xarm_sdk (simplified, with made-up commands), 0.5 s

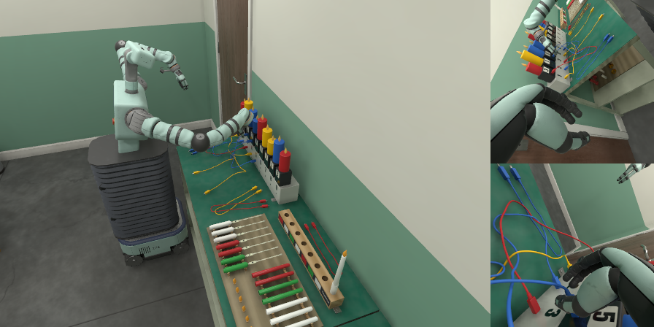R 607 -190 130, 26 6 -96, -24 97 0, 20, tips 13 23 104, 20 56 106, 6 56 105. L 379 332 237, 18 8 -98, -42 91 0, 21, tips 13 -23 104, 20 -56 106, 5 -57 105. Base. Camera 135 -1644 1076, 26 76 -60, 95 -32 0
right.set_servo_cartesian([607.2, -190.4, 130.3, -179.9, 15.6, -166.3])
right.set_gripper_position(213)
right.move_thumb(12.6, 23.1, 104.1)
right.move_index(19.7, 56.0, 105.6)
right.move_middle(5.7, 55.7, 105.1)
left.set_servo_cartesian([379.1, 332.3, 237.4, -179.9, 11.3, -154.9])
left.set_gripper_position(222)
left.move_thumb(13.0, -22.6, 104.4)
left.move_index(20.4, -56.1, 105.7)
left.move_middle(5.2, -56.6, 105.2)
base.move(0.0, 0.0, 0.0)

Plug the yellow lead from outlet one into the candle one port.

right.set_servo_cartesian([598.2, -193.1, 147.4, -179.9, 15.6, -166.7])
right.set_gripper_position(220)
right.move_thumb(12.4, 22.9, 104.2)
right.move_index(19.6, 55.8, 105.7)
right.move_middle(5.7, 55.8, 105.2)
left.set_servo_cartesian([379.0, 332.1, 237.5, -179.9, 11.4, -155.0])
left.set_gripper_position(228)
left.move_thumb(13.5, -22.6, 104.6)
left.move_index(20.4, -56.0, 105.8)
left.move_middle(5.2, -57.4, 105.1)
base.move(0.1, 0.0, 0.0)
